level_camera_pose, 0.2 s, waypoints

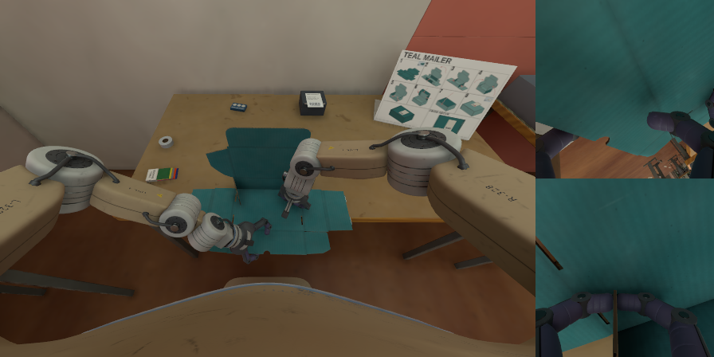R 85 633 335, 1 97 24, -89 -10 44, 0, tips 0 -18 125, 0 -2 127. L -9 626 187, 54 83 15, 40 -41 82, 44, tips 0 30 130, 0 -31 131. Base. Head 0 55. Camera 631, 0 82 57, 100 0 0
R521658334501597524411490544000t500500500i500500500 L498657297554583515540459582044t500500500i500500500 B500500500 E500500

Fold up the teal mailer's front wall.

R522661333500597524411489544000t500505501i500491496 L498652298549585520533460586043
